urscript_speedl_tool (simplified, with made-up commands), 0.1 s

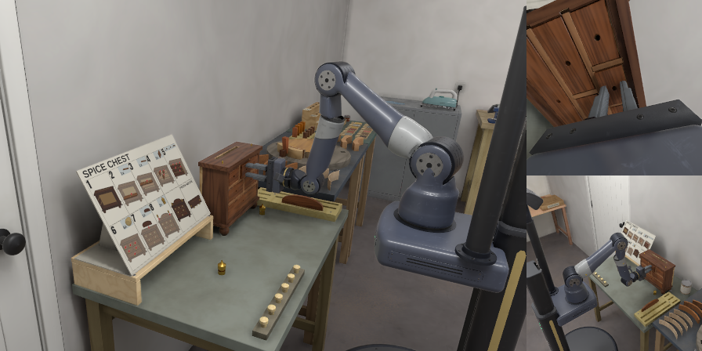R -21 486 1358, -93 0 38, 0 -100 0, 23. Base. Camera 685, 2 35 94, 100 -5 0

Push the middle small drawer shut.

speedl(in_tool([0.000, 0.002, 0.022, 0.00, 0.00, 0.00]), a=5)
rq_move(201)
set_base([0.000, 0.000, 0.00])
